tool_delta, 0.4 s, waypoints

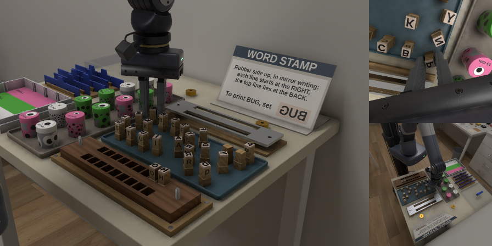R -59 298 717, -1 100 -1, -98 -1 19, 19. Base. Camera 333, 0 41 91, 100 -1 0

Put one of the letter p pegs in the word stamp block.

R500499498500500500490 B500500500
